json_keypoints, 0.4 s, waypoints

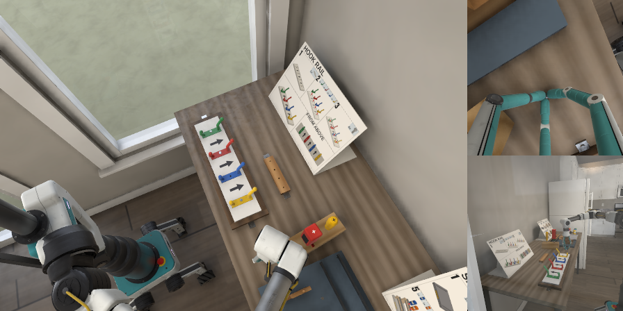R 523 -350 15, 0 0 -100, -37 93 0, 4, tips 0 -6 199, 9 5 199, -7 4 199. Base. Camera 429 -459 1176, 15 40 -90, 85 -51 -9
{"arm": {"points": [522.7, -349.9, 134.6, 527.4, -361.0, 14.6, 518.7, -339.1, 14.6], "thumb": [0.0, -5.8, 199.2], "index": [8.9, 5.2, 199.1], "middle": [-7.4, 4.1, 198.6]}, "base": [0.0, 0.0, 0.000]}

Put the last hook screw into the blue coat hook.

{"arm": {"points": [522.8, -349.5, 170.3, 527.0, -358.9, 50.4, 519.6, -340.3, 50.3], "thumb": [0.0, -2.3, 197.8], "index": [4.6, 2.2, 197.4], "middle": [-4.0, 2.0, 197.4]}, "base": [-0.4, -0.2, 0.000]}
